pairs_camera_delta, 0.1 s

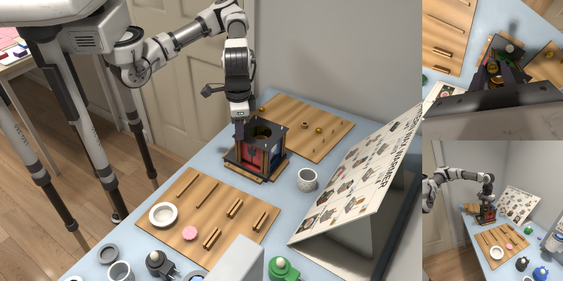R 81 -27 935, 9 74 67, -4 -67 75, 33. Base. Camera 754, -8 -74 -66

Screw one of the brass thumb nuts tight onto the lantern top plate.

position x=+0 y=+0 z=+0 rotation rx=-2.7 ry=-21.0 rz=-18.4 | base forward=+0 left=+0 turn_left=+0.0
